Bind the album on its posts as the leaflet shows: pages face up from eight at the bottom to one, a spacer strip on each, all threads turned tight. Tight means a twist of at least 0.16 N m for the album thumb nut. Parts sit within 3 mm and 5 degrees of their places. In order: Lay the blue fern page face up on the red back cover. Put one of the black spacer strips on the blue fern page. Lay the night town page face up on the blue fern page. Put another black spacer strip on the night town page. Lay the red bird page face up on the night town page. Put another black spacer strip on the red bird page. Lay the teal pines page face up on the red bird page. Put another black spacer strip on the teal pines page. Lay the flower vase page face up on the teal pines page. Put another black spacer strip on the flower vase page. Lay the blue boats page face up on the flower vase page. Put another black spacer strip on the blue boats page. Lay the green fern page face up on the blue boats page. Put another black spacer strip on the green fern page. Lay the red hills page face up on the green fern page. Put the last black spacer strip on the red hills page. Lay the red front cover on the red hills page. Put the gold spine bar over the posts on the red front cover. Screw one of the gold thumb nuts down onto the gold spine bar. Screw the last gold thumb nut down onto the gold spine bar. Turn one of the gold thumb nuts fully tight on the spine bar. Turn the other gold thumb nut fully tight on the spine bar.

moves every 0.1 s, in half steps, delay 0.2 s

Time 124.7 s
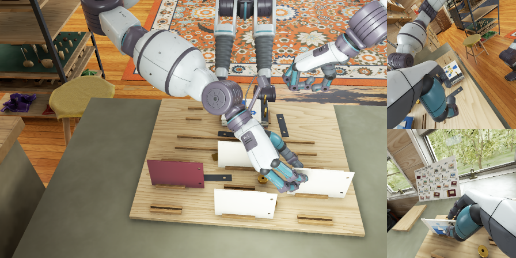C544 R552667383576564491488501401020t521538653i530578654m506578654e430610489 L571661452500600500599500489013t524466633i526418635m509446593e689583505

R500500500t500502500i500499500m500499500 L523496500
Rt500506500i500495500m500496500 L547490500
Rm500496500 L565486502
Rt500505500i500495500m500495500 L569486503501502502500
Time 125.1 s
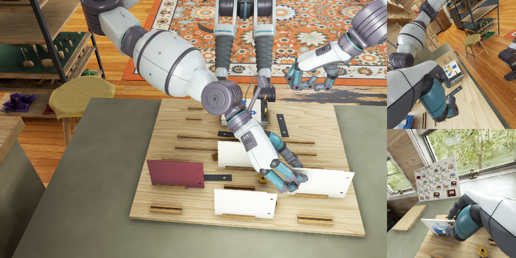C544 R552668383576564491488501401019t521539653i530577655m506578654e430610489 L575660452500600500599500489013t524466633i526418635m509446593e690583506

Rt500505500i500495500m500495500 L559488500
Rt500505500i500495500m500495500 L542492500e518496527
Rt500505500i500495500m500495500e501496497 L521496499
Rt500500499i500499500m500495500
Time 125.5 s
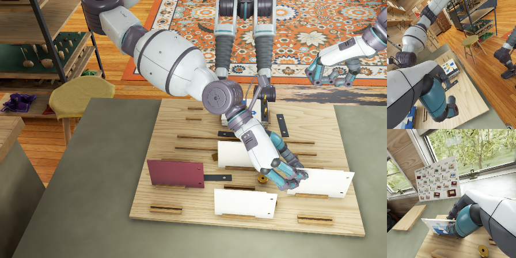C544 R552667383576564491488500401005t521546653i530570655m506571654e431610489 L588657452499600500599501488013t524466633i526418635m509446593e697585516

Rt500504499i499497499m500500499
R500498500t501510497i499494498m500499499
R500478500t502516495i499492497m500498498
R499454503i500491496m500496498
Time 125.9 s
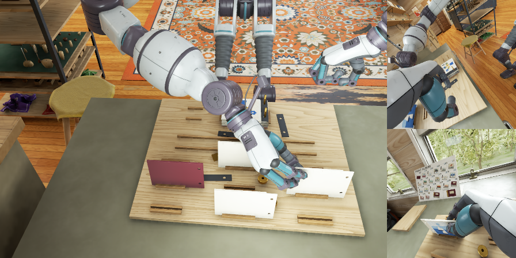C544 R552668383576564491488501401003t521546654i530568655m506569654e430609489 L589657452499600500599501488013t524466633i526418635m509446593e698584518

R495428510511502500500t502514495i500490496m500495498
R488414519521502499500
R480408528531502497500e479418507
R474416539542500498500m501495498e477440513
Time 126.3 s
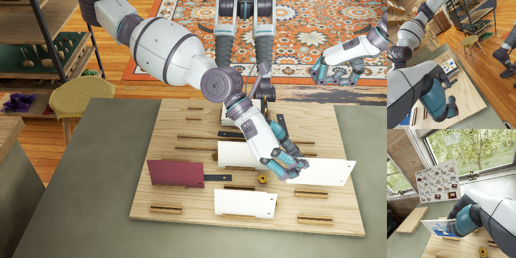C544 R551656384576564494487506401000t521548653i530568655m505569654e429603489 L589657452499600500599501488013t524466633i526418635m509446593e698584518

R468426552550500497500
R460446566554500495500
R452468579556500495500
R449488589558500496500
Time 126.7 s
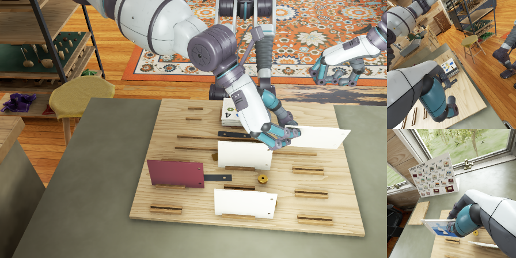C544 R545640394578561512486536408000t522548653i530568655m506569654e424588491 L590657452499600500599501488013t524466633i526418635m509446593e698584518

R445504590558500496500
R445514590558500496500e462510531
R445530590558498496500e466516529
R447544587557498494500e471526525
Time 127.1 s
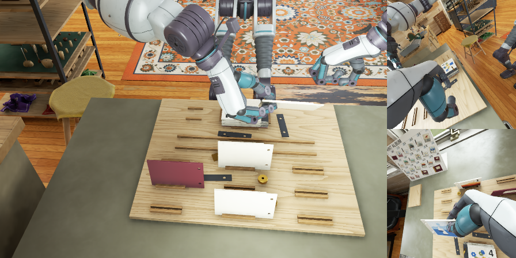C544 R534637414581549533486570430000t522548653i530568655m506569654e415587498 L589657452499600500599501488013t524466633i526418635m509446593e698584518

R450564584557500494500
R450584580556500497500
R456590573552500496500
R459594568549500495500e486554520
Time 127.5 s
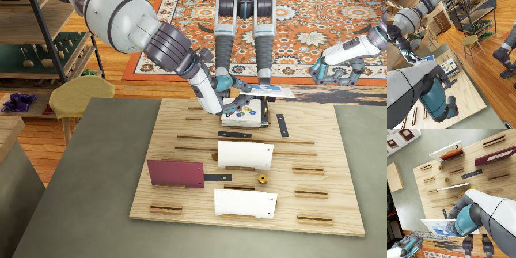C544 R524647433583528548489593464000t522548653i530568655m506569654e408592504 L590657452499600500599501488013t524466633i526418635m509446593e698584518

R467584557541500496500e492542513
R475564543529500498500e495536510
R486540526517498500500e499524504
R493518511509498501500
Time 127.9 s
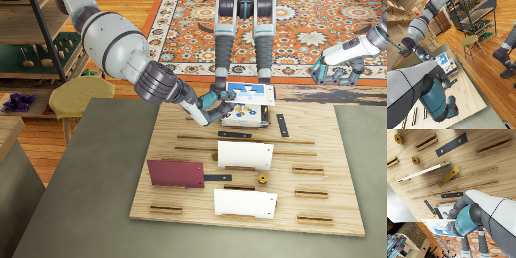C544 R516664447584509554492600496000t522548653i530568655m506569654e405603508 L589657452499600500599501488013t524466633i526418635m509446593e698584518

hold
hold
hold
hold
